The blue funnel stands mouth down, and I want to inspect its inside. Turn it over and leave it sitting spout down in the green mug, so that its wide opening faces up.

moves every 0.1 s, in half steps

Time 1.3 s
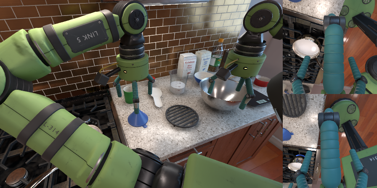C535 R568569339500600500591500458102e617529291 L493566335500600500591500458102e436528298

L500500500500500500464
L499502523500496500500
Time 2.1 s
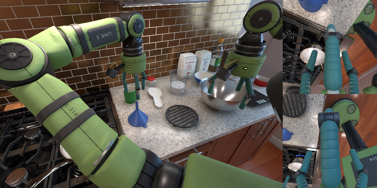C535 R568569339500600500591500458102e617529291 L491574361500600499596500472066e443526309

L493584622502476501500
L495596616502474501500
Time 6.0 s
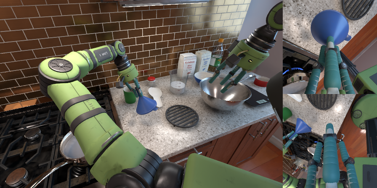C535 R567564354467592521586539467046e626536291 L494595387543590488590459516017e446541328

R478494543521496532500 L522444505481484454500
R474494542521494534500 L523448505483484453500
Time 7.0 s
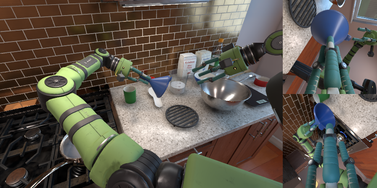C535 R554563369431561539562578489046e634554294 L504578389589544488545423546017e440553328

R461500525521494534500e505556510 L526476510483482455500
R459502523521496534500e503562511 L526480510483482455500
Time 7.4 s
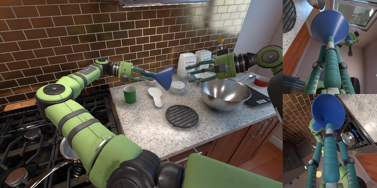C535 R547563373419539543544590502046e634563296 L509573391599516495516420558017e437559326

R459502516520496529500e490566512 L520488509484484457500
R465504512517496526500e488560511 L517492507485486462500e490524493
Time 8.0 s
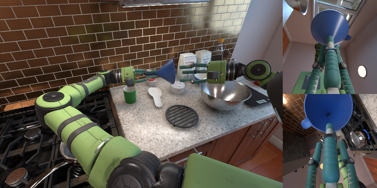C535 R541564375413522544530595512046e632574298 L512572393600495502494424565017e435565325

hold
hold
R472506516498502499500
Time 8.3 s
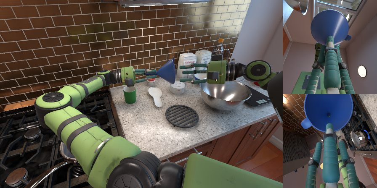C535 R541564375413521544529595513046e632574298 L512572392600495502494424565017e435565325

R446510531496502501500
R432514537
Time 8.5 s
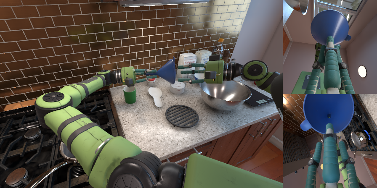C535 R538564377413521544529595512046e629574300 L512572392600495502494424565017e435565325

R437514533
R460510521
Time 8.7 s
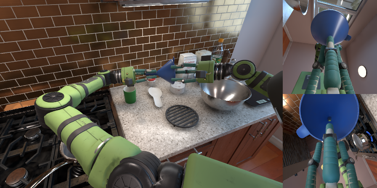C535 R533565379413522544529595511046e624574303 L512572392600495502494424565017e435565325

hold
hold
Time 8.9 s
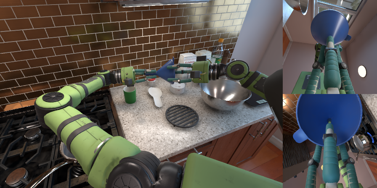C535 R529566381413522544529595510046e622574304 L511572393600495502494424565017e435565325

hold
hold
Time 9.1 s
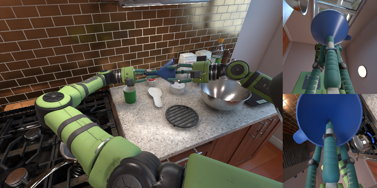C535 R529566381413522545529595511046e622574304 L512572392600495502494424565017e435565325

hold
R500500500498500499460
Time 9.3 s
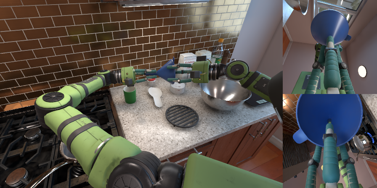C535 R529566381413522545529595511046e622574304 L512572392600495502494424565017e435565325

R500500500498500499460
R502500501500500500460
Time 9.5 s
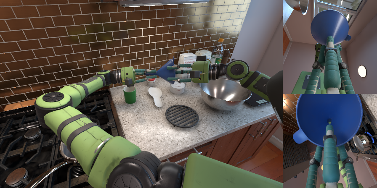C535 R529566381413522544529595510031e621574304 L512572393600495502494424565017e435565325

R500500500500500500469
hold
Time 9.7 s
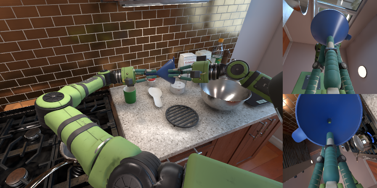C535 R529566381413522544529595510009e621574304 L512572393600495502494424565017e435565325

hold
hold
hold
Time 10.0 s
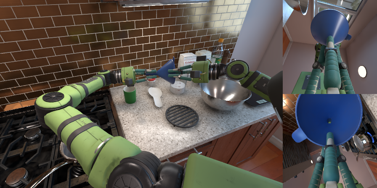C535 R529566381413522544529595510008e621574304 L512572393600495502494424565017e435565325

L500500500498500499529
hold
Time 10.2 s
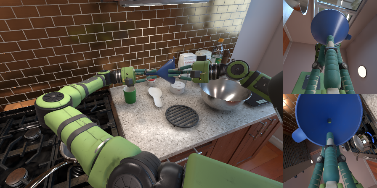C535 R529566381413522544529595510008e621574304 L512572393600495502494424565020e435565325

hold
hold
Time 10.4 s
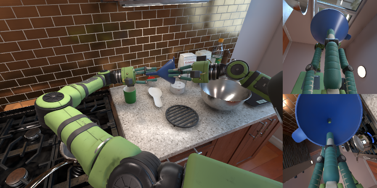C535 R529566381413522545529595510008e621574304 L512572393600494502494424565046e435565325

hold
hold
R503500499 L484498499
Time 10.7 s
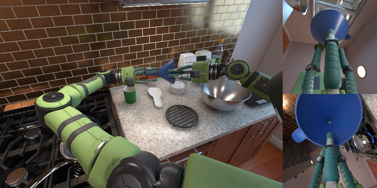C535 R529566381413522545529595510008e621573304 L512572393600494502494424565046e435565325

R509500499501500498500 L455498496
R516502497506498489500 L433494493500500506500
